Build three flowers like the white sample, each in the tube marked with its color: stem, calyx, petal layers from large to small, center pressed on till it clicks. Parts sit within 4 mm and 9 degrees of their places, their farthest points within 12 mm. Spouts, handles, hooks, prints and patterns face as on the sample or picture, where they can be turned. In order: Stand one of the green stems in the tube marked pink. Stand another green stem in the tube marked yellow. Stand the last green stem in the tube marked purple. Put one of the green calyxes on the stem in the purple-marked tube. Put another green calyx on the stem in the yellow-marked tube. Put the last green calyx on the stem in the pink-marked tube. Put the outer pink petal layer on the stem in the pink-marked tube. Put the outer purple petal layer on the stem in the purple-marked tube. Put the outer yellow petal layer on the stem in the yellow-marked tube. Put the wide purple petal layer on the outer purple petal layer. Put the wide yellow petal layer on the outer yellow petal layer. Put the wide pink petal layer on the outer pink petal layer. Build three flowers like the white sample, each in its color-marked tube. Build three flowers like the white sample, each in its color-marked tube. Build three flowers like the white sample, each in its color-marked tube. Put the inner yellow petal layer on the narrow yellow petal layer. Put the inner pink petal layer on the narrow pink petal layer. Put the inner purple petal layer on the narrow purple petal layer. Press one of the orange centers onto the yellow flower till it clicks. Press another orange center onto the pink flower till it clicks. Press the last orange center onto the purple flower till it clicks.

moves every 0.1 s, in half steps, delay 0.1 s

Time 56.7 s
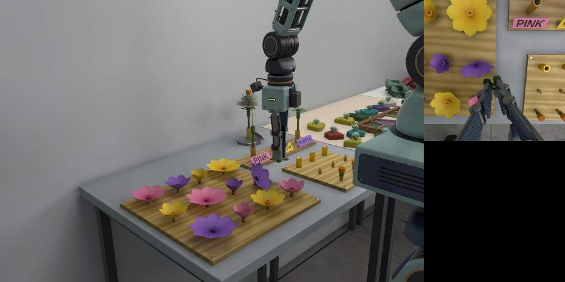C519 R539596505500600500548500588013e569452466

R489466536498462500500
R489468538498462500500
R489470538500462500500
R489472538500464500500
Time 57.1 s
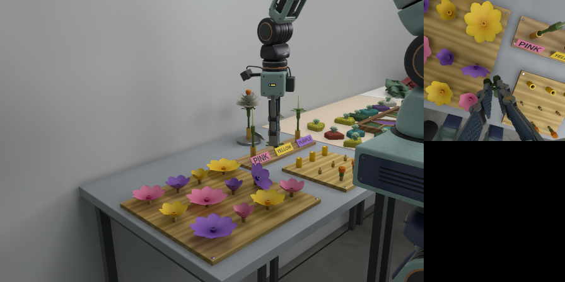C519 R536588513500600500520500598013e572451468

R489472538500464500500e503502508
R489474540500464500500
R487474540500462500500
R487474540500462500500
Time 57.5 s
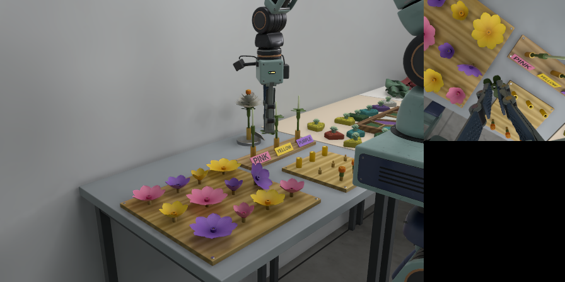C519 R534582521500600500492500600013e573452471

R487474540500462500500
R490474542502464500500
R488474542500464502500
R488476542500464502500
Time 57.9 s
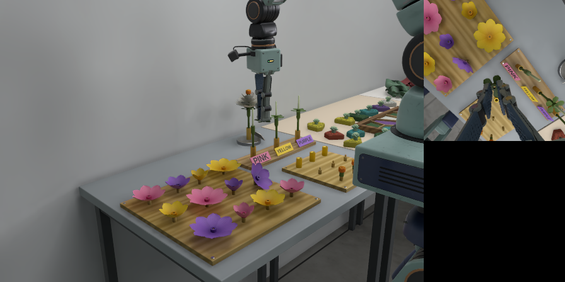C519 R531576529500600500467500594013e574453474

R488476542500464500500
R487478540500476500500
R489480536500488500500
R493488521500494500500
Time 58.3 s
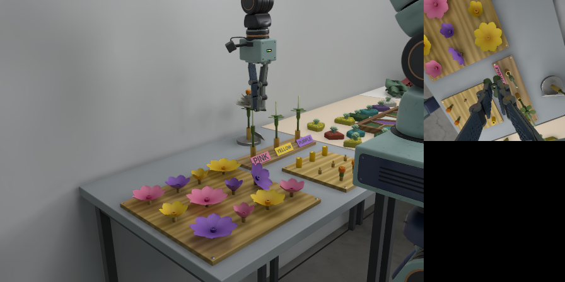C519 R528570539500600500444500583013e574456480

hold
hold
hold
R498500512
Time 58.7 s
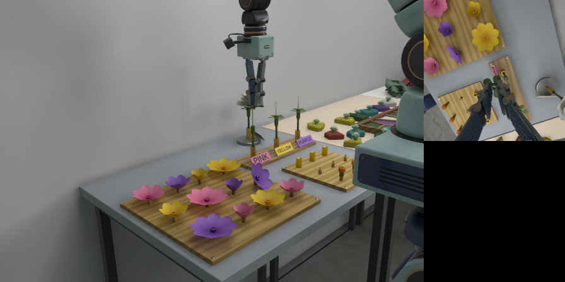C519 R528569541500600500442500582013e574457480

R497502523500498500500
R496504531500496500500
R494506533502496500500
R494506527502496500500
